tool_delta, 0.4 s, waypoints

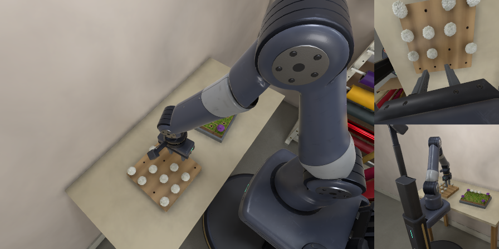R -38 660 275, 0 100 1, -86 0 52, 41. Base. Camera 770, -1 86 52, 100 1 0

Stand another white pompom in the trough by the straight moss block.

R535497522500502501500 B500500500
